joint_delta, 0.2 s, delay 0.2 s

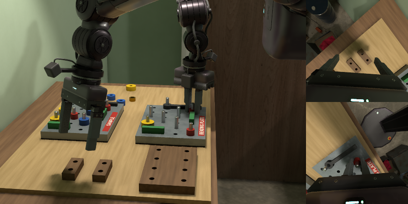R joints 97 22 -117 122 -66 -8 127, 324 -61 52, 1 0 -100, -87 50 0, 21. L joints 110 45 -126 88 -68 1 -4, 567 331 120, 16 17 -97, 70 -71 0, 110. Torso joints 779. Base. Camera 297 1242 523, 11 -94 -33, -99 -11 0

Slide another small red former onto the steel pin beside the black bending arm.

R500500499499500500499511 L500500500499500500500500 B500500500
